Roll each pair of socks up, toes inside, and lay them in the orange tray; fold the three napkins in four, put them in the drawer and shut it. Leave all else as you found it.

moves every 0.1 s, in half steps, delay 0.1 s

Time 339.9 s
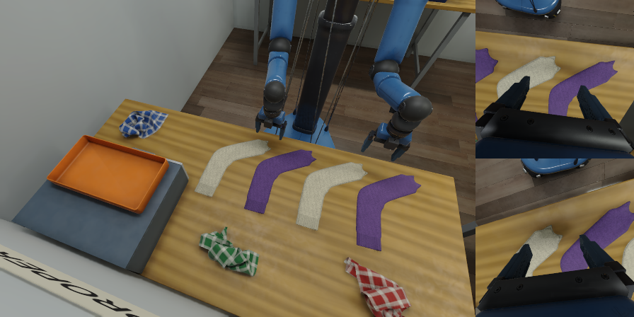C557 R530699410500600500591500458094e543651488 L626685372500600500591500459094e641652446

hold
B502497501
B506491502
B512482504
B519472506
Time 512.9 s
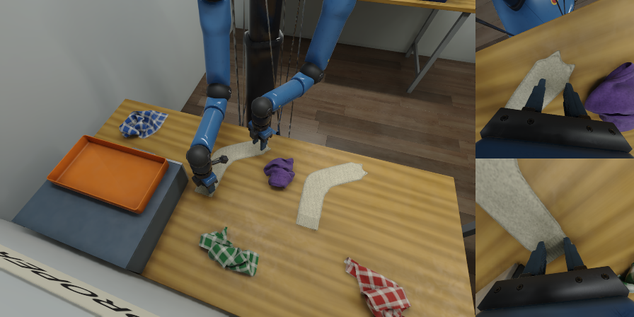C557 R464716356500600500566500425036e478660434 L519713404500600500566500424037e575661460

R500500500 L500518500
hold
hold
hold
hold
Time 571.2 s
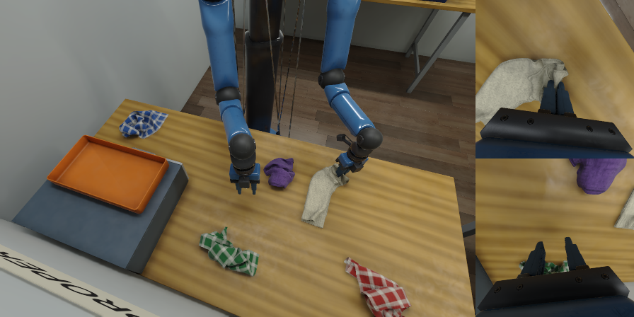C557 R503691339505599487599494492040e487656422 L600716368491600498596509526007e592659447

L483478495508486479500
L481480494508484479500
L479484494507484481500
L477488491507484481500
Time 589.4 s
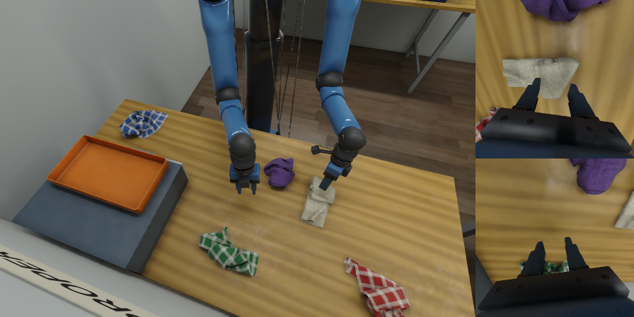C557 R503691339505599487599494492040e487656422 L579704352489598486559518579055e587656438

L505522512494508505500
L502526507497504503500
L501528502497500503500
L502528501497500503500
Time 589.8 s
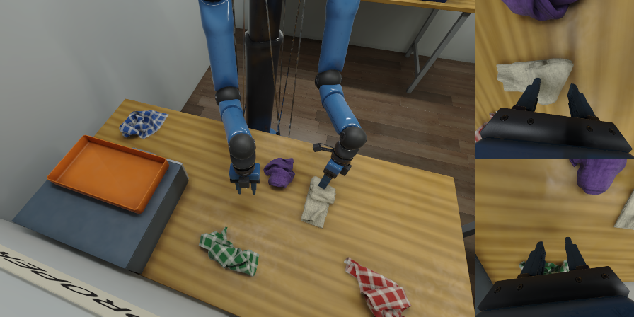C557 R503691339505599487599494492040e487656422 L581709355485597482562523575055e588659444

L501526502498500501500
L501522502498500501500
L501514502498500501500
L501508502
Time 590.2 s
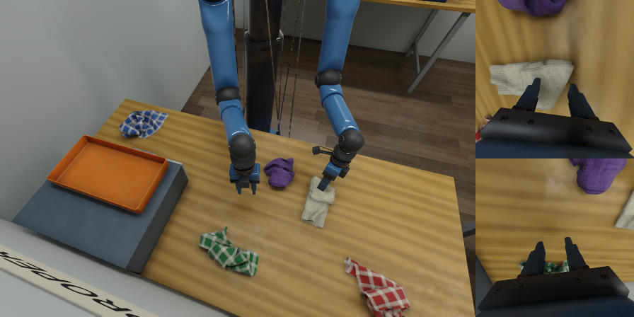C557 R503691339505599487599494492040e487656422 L581714355483597481562526574055e589659446

L500504500
hold
hold
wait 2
L500502500
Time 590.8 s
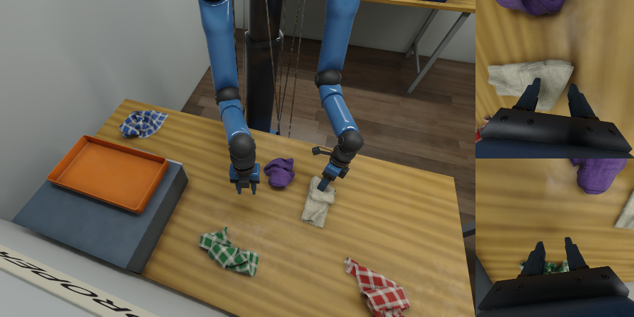C557 R503691339505599487599494492040e487656422 L581715355483597480562526574055e589659447

L500506500
L500508500
L500506500
L499504502
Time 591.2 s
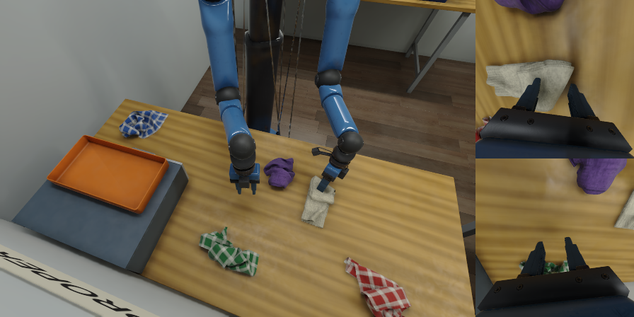C557 R503691339505599487599494492040e487656422 L581716355483597480562526574055e589659447

hold
L500502500500500500494
L499500498
L497500497
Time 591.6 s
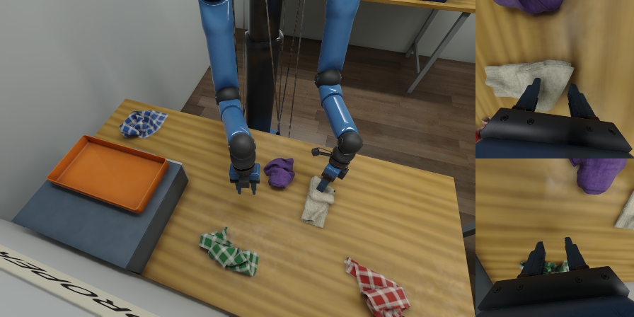C557 R503691339505599487599494492040e487656422 L581717355483597480562526574055e589659447

L497500497
L497500495500500500494
L495500494
L495502496500500500494
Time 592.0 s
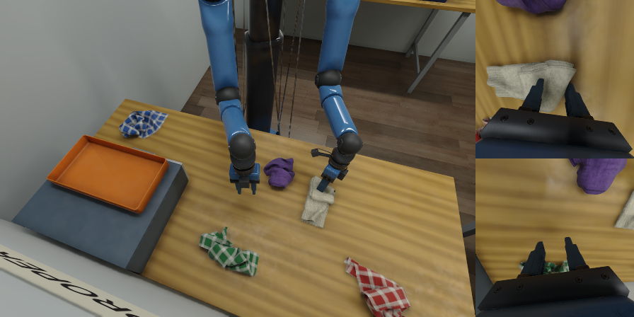C557 R503691339505599487599494492040e487656422 L580717354483597480562526574043e589659446

L497502497
L497502497500500500494
L497502495
L497504495500500500494
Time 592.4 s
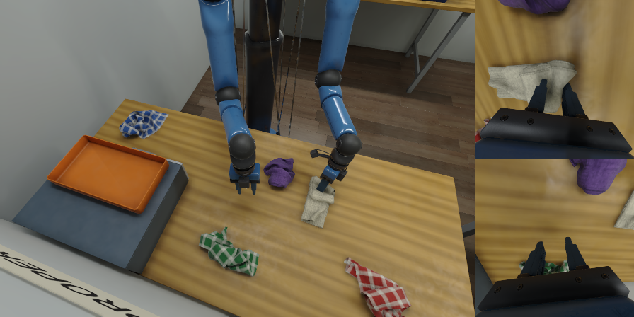C557 R503691339505599487599494492040e487656422 L579717353483596480562526574032e588659445

L495504494
L495502496500500500494
L497502497
L497504495502500501494
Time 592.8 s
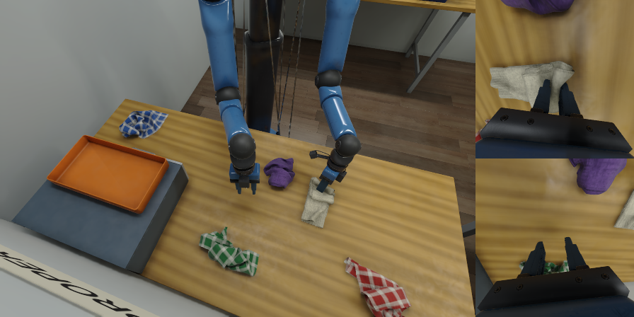C557 R503691339505599487599494492040e487656422 L578717352483596479562527574021e588659444

L495504494
L497506497500500500494
hold
L498504499500500500496
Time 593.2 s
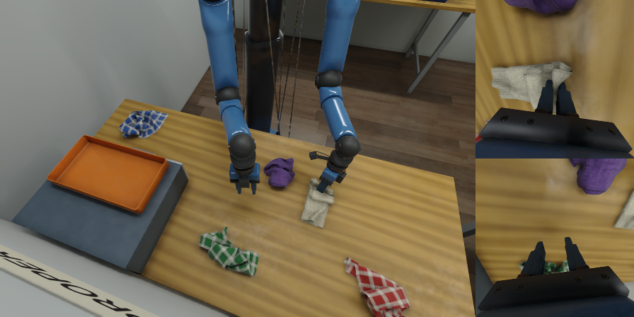C557 R503691339505599487599494492040e487656422 L578717351483596479562527574013e588658443

hold
L500506500502500501497
hold
L499504502500500500497
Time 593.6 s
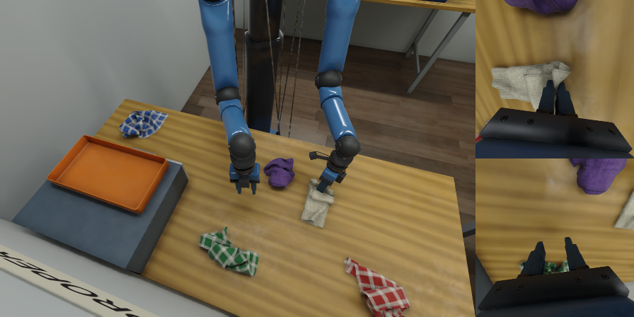C557 R503691339505599487599494492040e487656422 L578717351483596480562527574010e588658443

hold
L500504500502500499497
hold
hold
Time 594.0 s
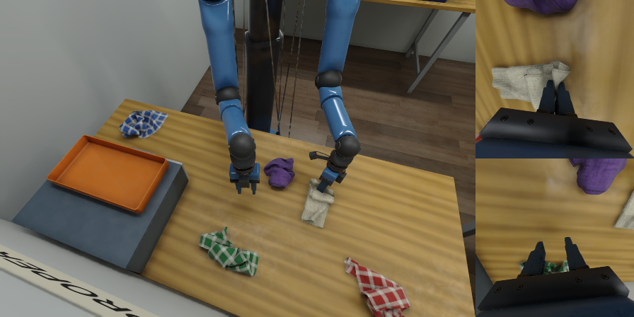C557 R503691339505599487599494492040e487656422 L578717351483597480562526574009e588658443

hold
L501498502502498499500
L501494504503496497500
L502486509507494496500
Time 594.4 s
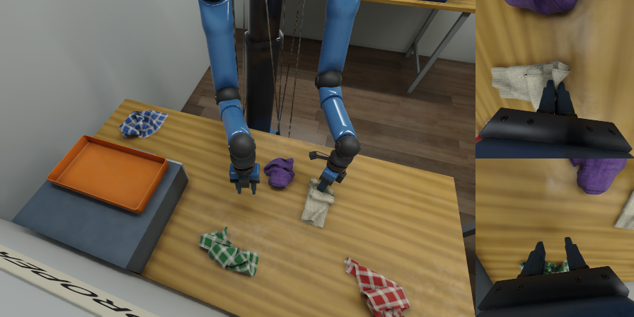C557 R503691339505599487599494492040e487656422 L578716351484597481562525575009e588658443

L507476512512492493500
L508466515516490488500
L509464519517488486497
L510466524518486487500
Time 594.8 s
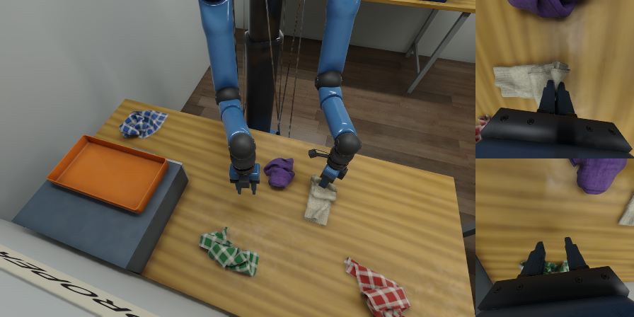C557 R503691339505599487599494492040e487656422 L579711354492599489558514580009e587657441

L510470524520484487500
L507474519520484487500
L504482514522482490500
L501490502522480490500
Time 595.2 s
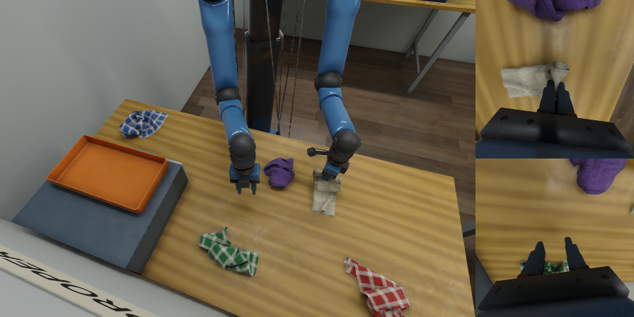C557 R503691339505599487599494492040e487656422 L581705359502600503548496587008e586656437

L497500489520480489500
L492508479519480491500
L489512474521480493500
L487516473519482493500
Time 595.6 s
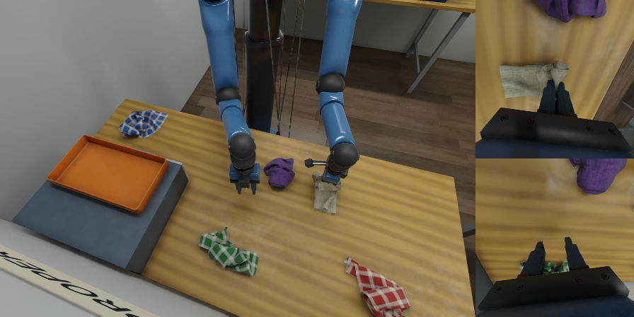C557 R503691339505599487599494492040e487656422 L580706356507598520534479592008e584650426

L489520474516484494500
L492524477516488496500
L492522483514490496500
L495516490509492496500
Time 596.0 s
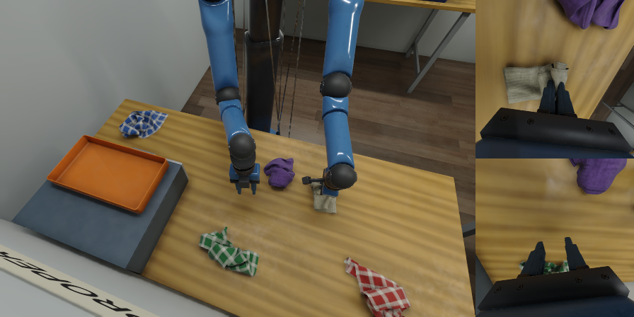C557 R503691339505599487599494492040e487656422 L578710350508594533522466591008e582638410

L497510495504496499500
hold
L500502500
hold
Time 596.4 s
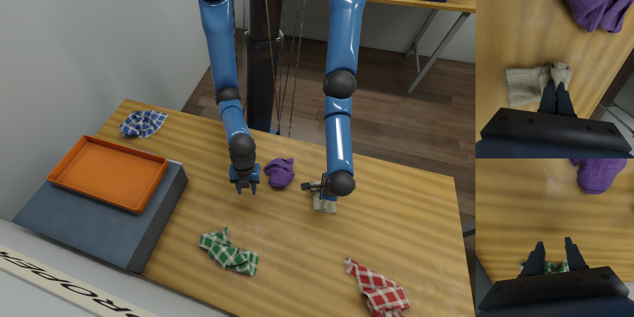C557 R503691339505599487599494492040e487656422 L577712349508593536520463591008e581630403

hold
hold
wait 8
L501500498500498500500
L499500496498496499500
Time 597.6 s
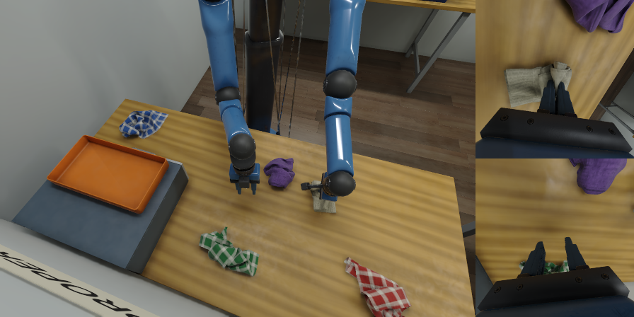C557 R503691339505599487599494492040e487656422 L577712349508593536520463591008e581630403

L498500491494494500500
L498500487491492502500
L499500483489490503500
L499500481489488503500
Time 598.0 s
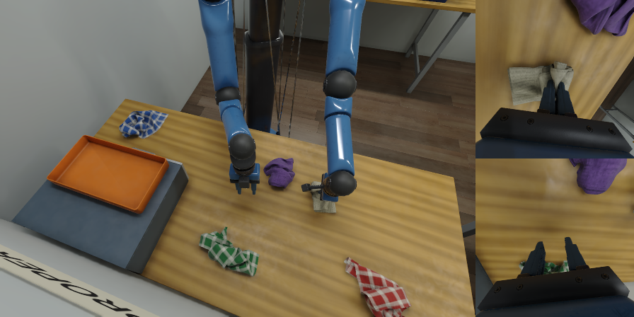C557 R503691339505599487599494492040e487656422 L577712347506594533516467593008e581631403

L499500481489490501500
L499500481489490501500
L500500485491492502500
L498500491494496500505
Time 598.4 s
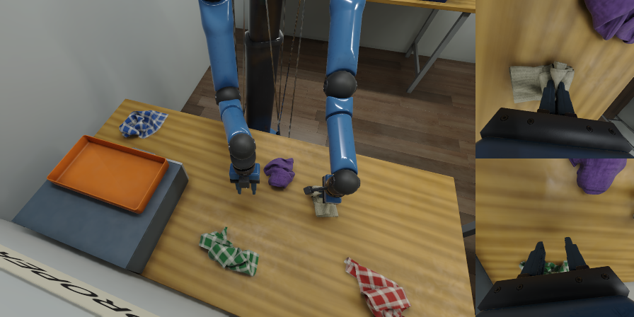C557 R503691339505599487599494492040e487656422 L577712343502597525509475596008e582633405

L498500493496498501500
L500500494496500501513
L501500490
L499500489496500499511
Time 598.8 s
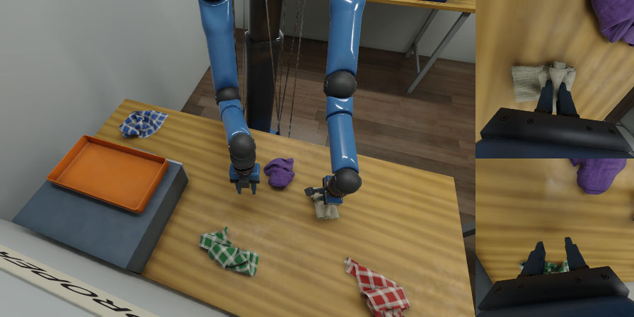C557 R503691339505599487599494492040e487656422 L577712341501598521508479597020e582633405

L498498487494498500500
L498498487492500500510
L500498485491500502500
L498500487491500502510
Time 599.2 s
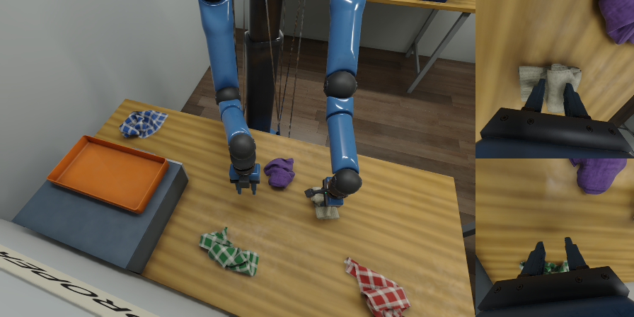C557 R503691339505599487599494492040e487656422 L577712338502598517507483598041e582633405

L498500485492500500500
L498500485492500500509
L498498485491500502500
L500498485491500502504
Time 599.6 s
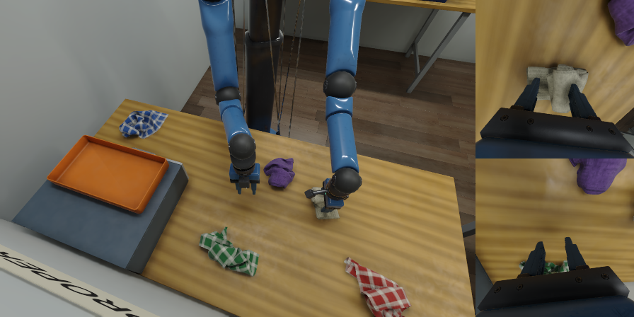C557 R503691339505599487599494492040e487656422 L576712335501599511507489599061e582634406

L500496485491500502500
L499492487492500500500
L499488489492500500500
L498482491491500502497
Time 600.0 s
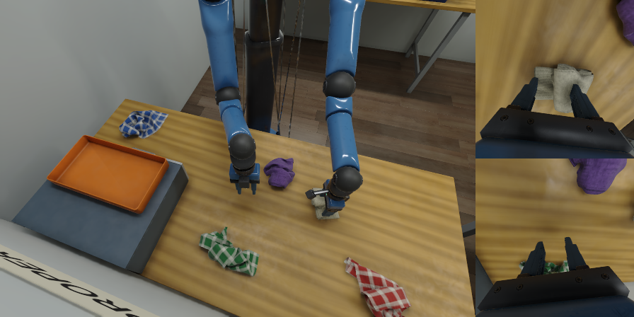C557 R503691339505599487599494492040e487656422 L576711332500600505508495600065e583635407

L500478500494500500500
L500472506496500499494
L501468513498500499493
L501468517500500500496
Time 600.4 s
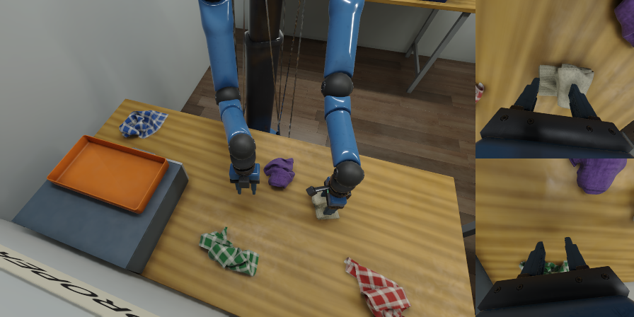C557 R503691339505599487599494492040e487656422 L576706331500600500508500600059e583639411

L501478517502500501500
L501486511
L501494504
hold
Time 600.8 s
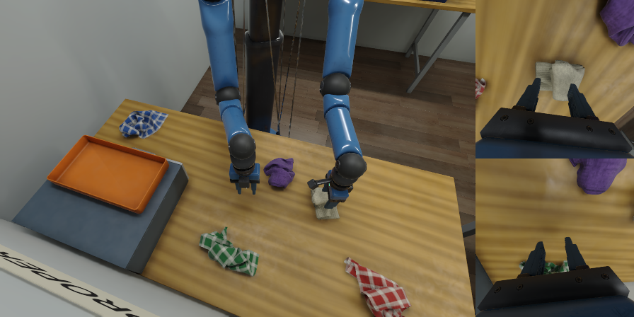C557 R503691339505599487599494492040e487656422 L576701335500600500508500600055e583642414

hold
hold
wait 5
R494496505 L493498504500498500503
R484492512499502502500 L485496510500494500506
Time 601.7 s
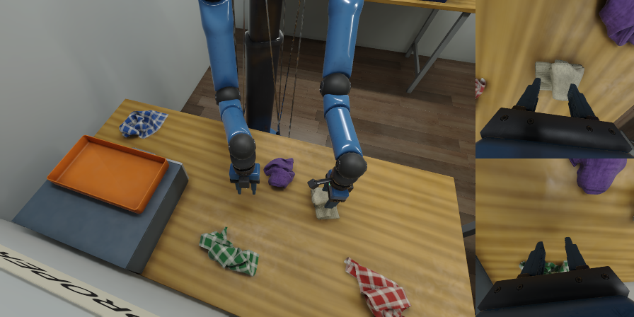C557 R503691339505599487599494492040e487656422 L576701335500600500507500600055e583642414

R468488524497504503500 L472492517500488500500
R455482533495506503500 L458490523500482500512
R446478543495508503500 L446488530500478500500
R439476545494510505500 L440488535500474500506
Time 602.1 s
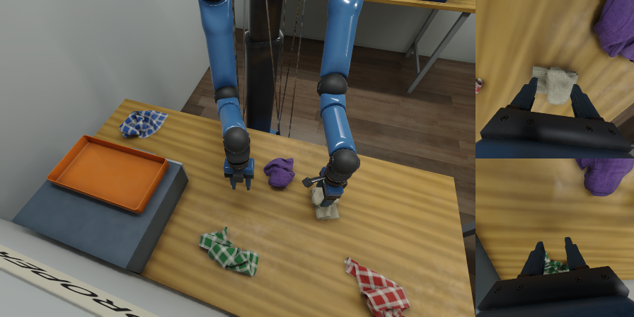C557 R497688343503599485599495489040e485658427 L570700338500600500499500600067e581644417

R436476548494510505500 L440486535500474500500
R436474548494508505500 L440488535500474500504
R436474548494508505500 L440492535500472500500
R437476546494510505500 L441498537502472501503
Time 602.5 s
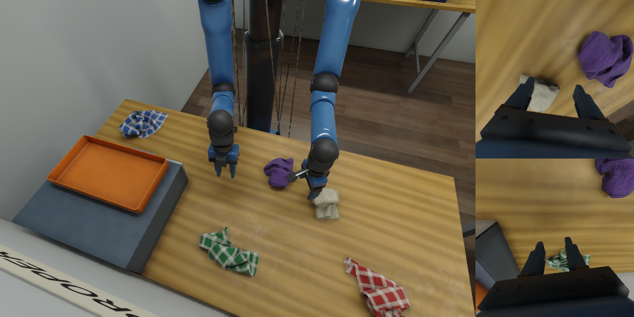C557 R483683354499598480598497483040e482661437 L557697345500600500479500598077e576647422

R442478542494510505500 L443502538502472501500
R450482536496506505500 L445508538500470500503
R466488526497504503500 L445510540500468500500
R479492515 L445508538499470502500
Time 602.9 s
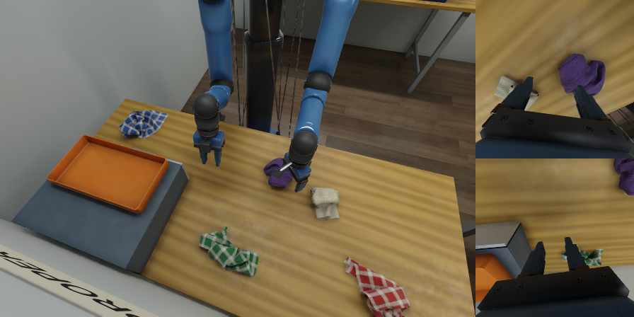C557 R471678363495597476597499477040e480662445 L545698353500600500458500591083e572650428

R491496508499502502500 L450508536499474502500
R499498502 L458508530500476500500
L471506521500482500500
L482502513500490500503
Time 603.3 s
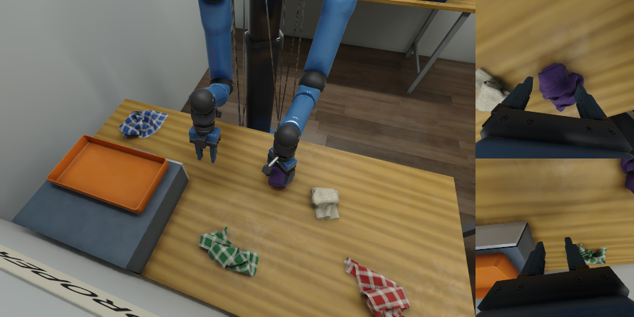C557 R468677365493597475597500475040e480663447 L534699361500600500440500580083e568651432

R500500500
L498500501
hold
hold
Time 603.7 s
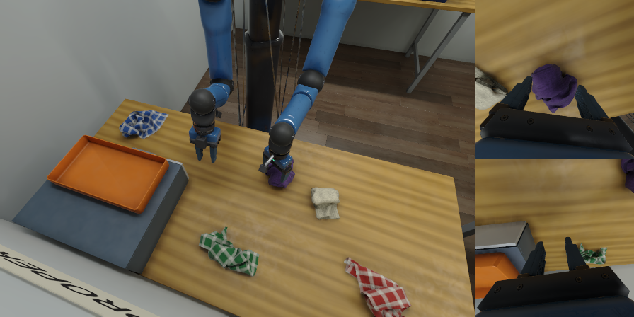C557 R468677365493597475597500475040e480663447 L531700363500600500437500577086e568652433

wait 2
L499500502500502500500
L499502504500508500497
L498502508500516500500
L495504511500522500500
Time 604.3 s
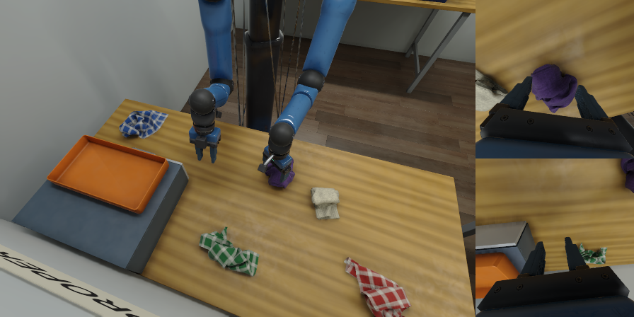C557 R468677365493597475597500475040e480663446 L531700363500600500440500580086e568652433

L492506514500528500500
L491506516500530500500
L491506516502532501500
L491508516502532501496
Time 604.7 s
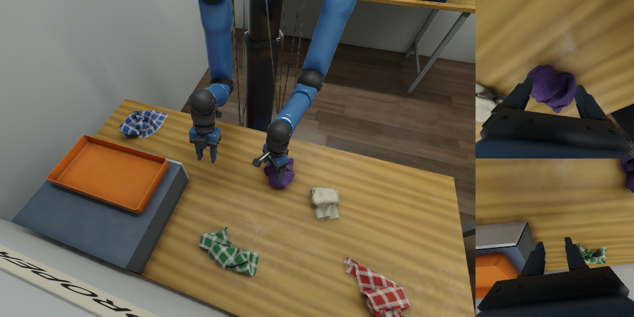C557 R468677365493597475597500475040e480663446 L529701366500600500458500591083e568653435

L493508517500532500500
L493508517500532500500
L491506516500532500500
L492506514500532500500
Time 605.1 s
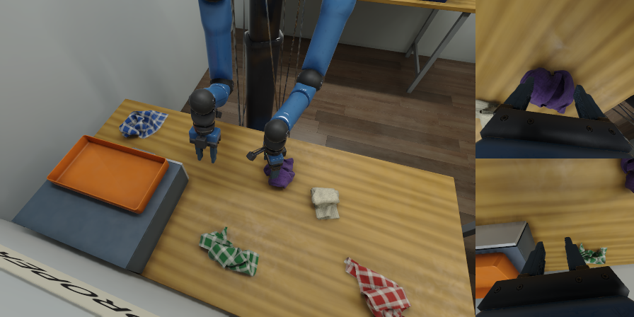C557 R468677365493597475597500475040e480663446 L528703370500600501482499598079e568654438

L492512512500530500500
L495516511500526500497
L498522508500522500500
L499528504499518502500
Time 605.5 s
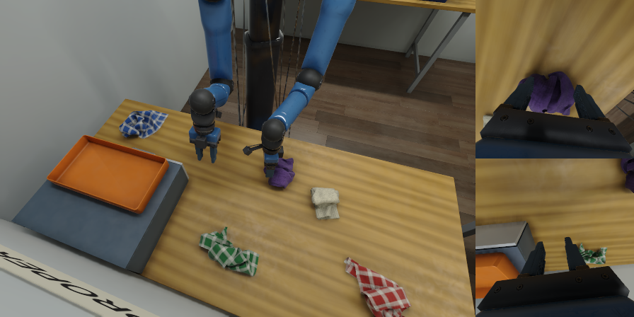C557 R468677365493597475597500475040e480663447 L526706372500600500503500600079e568655440

L499534504500514500500
L499534502500510500500
L500532500500510500500
L502528501500508500500
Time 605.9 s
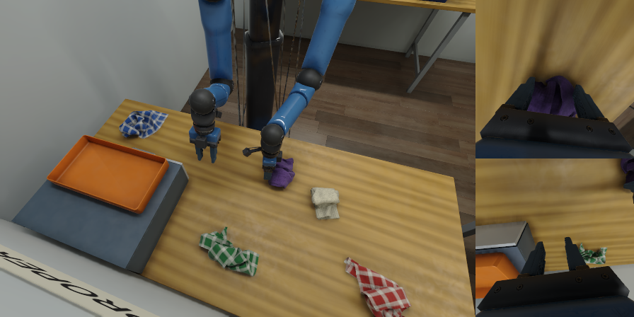C557 R468677365493597475597500475040e480663447 L526714373500600501514499599076e568655441

L502518501500506500500
L500510500
L500504500499502502500
hold
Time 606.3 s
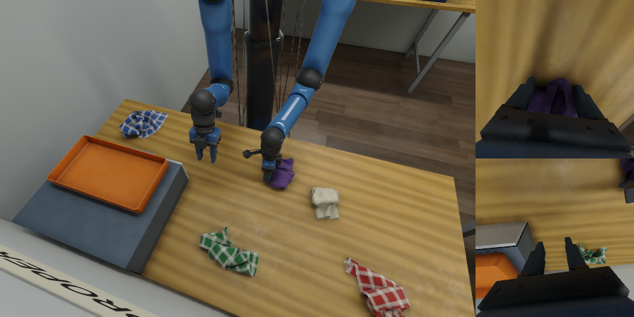C557 R468677365493597475597500475040e480663447 L526717373500600501518499598076e568655440

L500500500500500500500
hold
hold
L500504500
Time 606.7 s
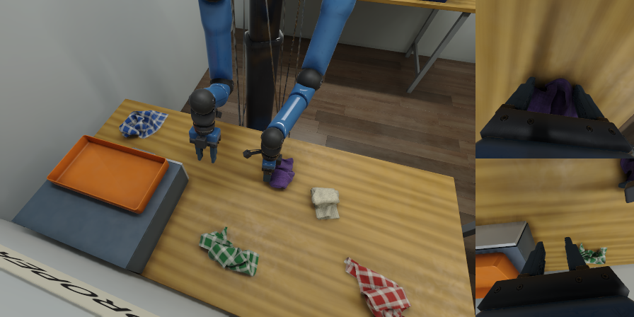C557 R468677365493597475597500475040e480663447 L526717373500600500518500598076e568655440

L500508500
L500510500
L500508500500500500494
hold
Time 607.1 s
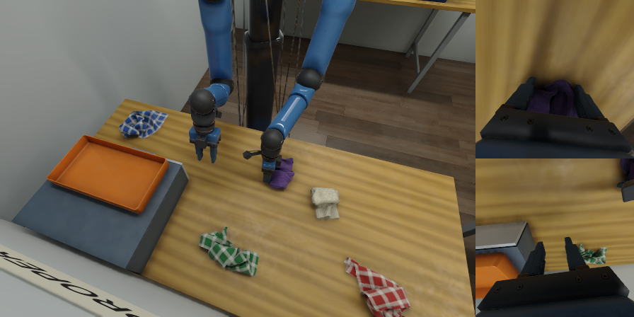C557 R468677365493597475597500475040e480663447 L526719373500600500518500598075e568655440

L501502502500500500494
hold
L499502502502500501494
hold
